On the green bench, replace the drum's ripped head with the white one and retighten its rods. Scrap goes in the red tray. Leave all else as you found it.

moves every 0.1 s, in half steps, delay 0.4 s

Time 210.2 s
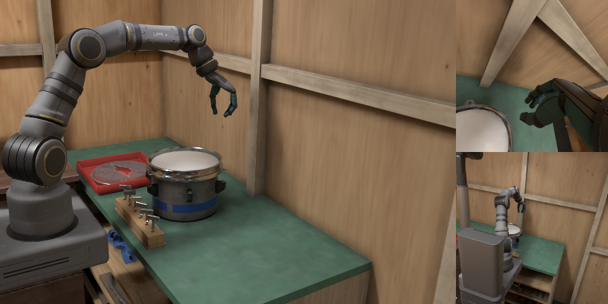C518 R497576570488599501599512489017t513524605i520554605m506554606e419529517

hold
R501498498501502498500
R489502494501512498500t500496500i500503500m500504500
R471506491501526498500
R442514483499546497500t500497500i500503500
R415520477499562497500
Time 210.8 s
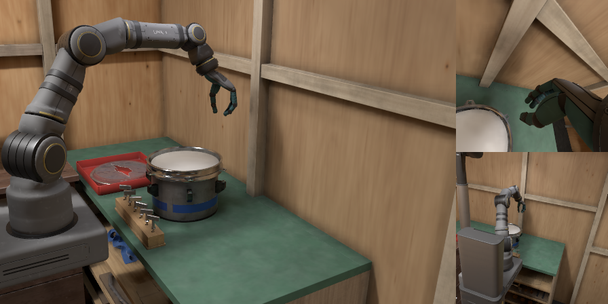C518 R497575570488599501599512489017t513524605i520554605m506554606e419528517

R386530468497576495500
R364540460497584495500
R352552457496586494500
R348562457496586494500
R352576458496584494500
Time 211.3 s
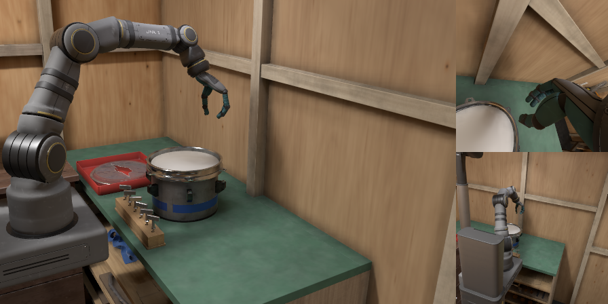C518 R488578568490599504593511465025t512521605i520558605m506558606e411525516

R355588460496582494500
R367602463497578497500
R378614467497576497500
R397620473497570497500
R416618479497562497500
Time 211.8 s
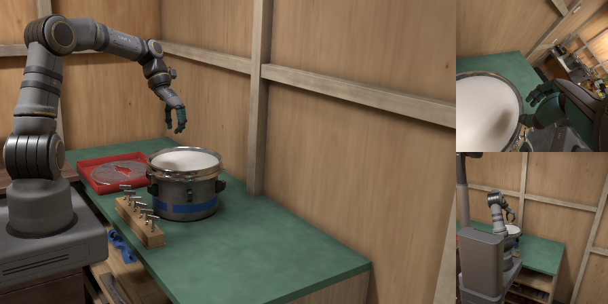C518 R459590561498600507559507420025t512521605i520558605m506558606e401522512

R443600488498544499500
R466578493500528500500
R484548497
hold
hold
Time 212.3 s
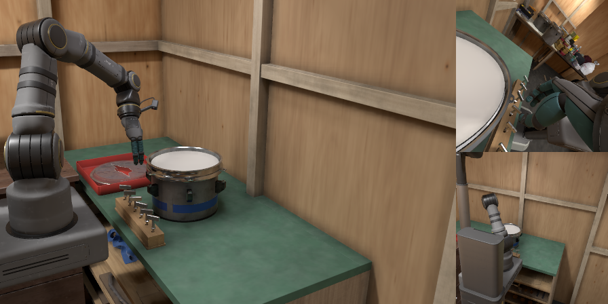C518 R437612555504600505515504401025t512521605i520558605m506558606e397527519

hold
hold
R500518500497502501500t500504500i500497500m500496500e493512515
R497536501t500503500i500499500m500498500e491522527
R495552503t501507499i500497500m500497499
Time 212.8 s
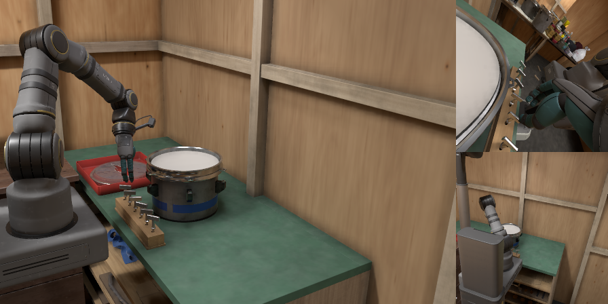C518 R434620555504600504506504400025t512521605i520558605m506558606e396529522

R497554503t500501500i500499500m500499500
R497550501t500503499i500498499m500497499
R499540502500502500500t499500500i500498500m500498500
R500526500t500502500
Rt501505499i499497500m500498499
Rt500499500i500499500m500500501
